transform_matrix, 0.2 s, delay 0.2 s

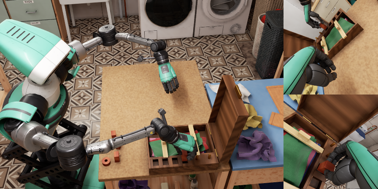R 718 -123 110, 1 -1 -100, 97 25 1, 17, tips 14 31 124, 21 63 125, 4 63 125, -13 57 122, -28 59 109. L 608 213 142, 25 2 -97, -29 96 -6, 4, tips 15 -38 125, 21 -56 125, 4 -56 125, -12 -57 121, -27 -59 109. Base. Camera 716 -871 1171, -16 70 -70, 98 18 -4
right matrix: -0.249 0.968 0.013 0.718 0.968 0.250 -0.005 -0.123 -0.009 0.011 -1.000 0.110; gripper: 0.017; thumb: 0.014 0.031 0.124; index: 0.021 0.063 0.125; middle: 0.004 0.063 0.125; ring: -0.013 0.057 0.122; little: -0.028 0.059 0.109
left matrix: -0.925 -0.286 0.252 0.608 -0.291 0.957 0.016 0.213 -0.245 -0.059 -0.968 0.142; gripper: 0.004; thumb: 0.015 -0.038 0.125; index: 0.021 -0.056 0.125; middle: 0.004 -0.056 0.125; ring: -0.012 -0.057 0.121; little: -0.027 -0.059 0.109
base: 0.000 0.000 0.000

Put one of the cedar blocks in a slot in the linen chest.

right matrix: -0.248 0.969 0.015 0.719 0.969 0.248 -0.006 -0.124 -0.009 0.013 -1.000 0.109; gripper: 0.002; thumb: 0.015 0.045 0.119; index: 0.020 0.054 0.122; middle: 0.004 0.057 0.123
left thumb: 0.015 -0.037 0.125; index: 0.021 -0.057 0.125; middle: 0.004 -0.057 0.125; ring: -0.012 -0.057 0.122; little: -0.027 -0.060 0.109
